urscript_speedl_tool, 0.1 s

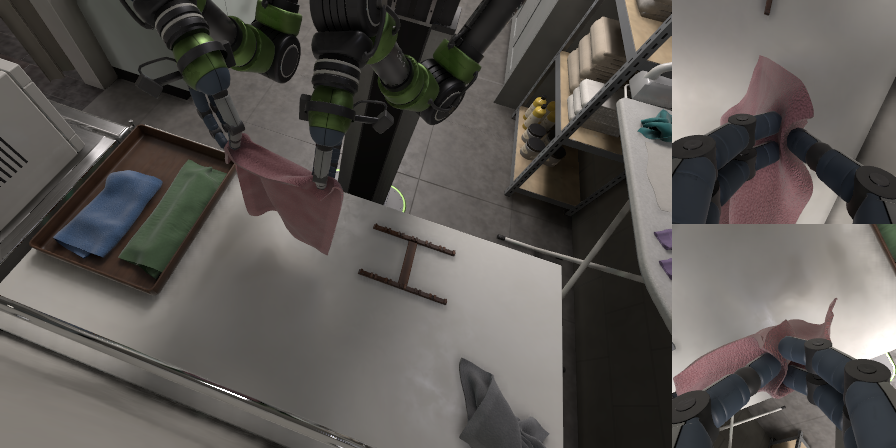R -134 408 377, 18 96 -20, -63 27 72, 0, tips 0 -11 145, 12 5 147, -12 5 146. L 18 426 323, -3 99 -17, -16 -17 -97, 2, tips 0 10 146, 12 -10 147, -12 -8 147. Base. Camera 1628, 8 87 48, 100 -9 0

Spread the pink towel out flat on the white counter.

speedl(in_tool([0.000, 0.000, 0.000, 0.00, 0.00, 0.00]), a=5) # right
rq_move(255) # right
set_thumb([0.000, 0.000, 0.000]) # right
set_index([0.000, 0.000, 0.000]) # right
set_middle([0.000, 0.000, 0.000]) # right
speedl(in_tool([0.000, 0.000, 0.000, 0.00, 0.00, 0.00]), a=5) # left
rq_move(255) # left
set_thumb([0.000, 0.000, 0.000]) # left
set_index([0.000, 0.000, 0.000]) # left
set_middle([0.000, 0.000, 0.000]) # left
set_base([0.000, 0.000, 0.00])
